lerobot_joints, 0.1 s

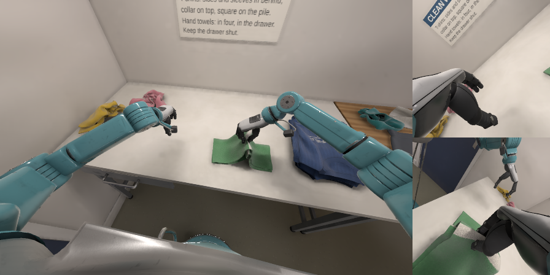R joints 70 27 -67 74 95 -68 -54, 524 -80 936, 1 2 -100, -1 100 2, 5, tips 14 28 125, 21 47 124, 3 48 126. L joints 41 46 -43 119 19 -78 55, 527 238 971, 21 2 -98, -97 -7 -21, 70, tips 15 -4 124, 21 -89 125, 4 -89 126. Torso joints 344. Base. Head 10 50. Camera 131 14 1396, 63 11 -77, 18 -98 0
{"right_j1.pos": 69.5, "right_j2.pos": 26.9, "right_j3.pos": -67.5, "right_j4.pos": 73.6, "right_j5.pos": 94.9, "right_j6.pos": -67.9, "right_j7.pos": -54.4, "right_grip.pos": 5, "right_thumb_x.pos": 13.6, "right_thumb_y.pos": 27.7, "right_thumb_z.pos": 124.7, "right_index_x.pos": 21.4, "right_index_y.pos": 46.7, "right_index_z.pos": 124.4, "right_middle_x.pos": 3.2, "right_middle_y.pos": 48.3, "right_middle_z.pos": 125.7, "left_j1.pos": 40.8, "left_j2.pos": 46.2, "left_j3.pos": -43.3, "left_j4.pos": 119.0, "left_j5.pos": 18.8, "left_j6.pos": -78.2, "left_j7.pos": 55.5, "left_grip.pos": 73, "left_thumb_x.pos": 15.0, "left_thumb_y.pos": -4.0, "left_thumb_z.pos": 124.5, "left_index_x.pos": 21.0, "left_index_y.pos": -89.1, "left_index_z.pos": 125.3, "left_middle_x.pos": 4.1, "left_middle_y.pos": -89.5, "left_middle_z.pos": 125.6, "t1.pos": 344.2, "forward.pos": 0.0, "left.pos": 0.0, "turn_left.pos": 0.0, "pan.pos": 10.1, "tilt.pos": 50.0}

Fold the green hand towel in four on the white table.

{"right_j1.pos": 73.4, "right_j2.pos": 29.1, "right_j3.pos": -67.8, "right_j4.pos": 77.1, "right_j5.pos": 96.7, "right_j6.pos": -68.8, "right_j7.pos": -49.1, "right_grip.pos": 0, "right_thumb_x.pos": 19.8, "right_thumb_y.pos": 69.4, "right_thumb_z.pos": 106.5, "right_index_x.pos": 17.4, "right_index_y.pos": 23.2, "right_index_z.pos": 110.8, "right_middle_x.pos": 5.4, "right_middle_y.pos": 35.0, "right_middle_z.pos": 117.5, "left_j1.pos": 40.7, "left_j2.pos": 46.2, "left_j3.pos": -43.4, "left_j4.pos": 119.0, "left_j5.pos": 18.7, "left_j6.pos": -78.1, "left_j7.pos": 55.5, "left_grip.pos": 73, "left_thumb_x.pos": 15.0, "left_thumb_y.pos": -3.9, "left_thumb_z.pos": 124.5, "left_index_x.pos": 21.0, "left_index_y.pos": -89.3, "left_index_z.pos": 125.3, "left_middle_x.pos": 4.1, "left_middle_y.pos": -89.7, "left_middle_z.pos": 125.7, "t1.pos": 344.6, "forward.pos": 0.0, "left.pos": 0.0, "turn_left.pos": 0.0, "pan.pos": 10.1, "tilt.pos": 50.0}
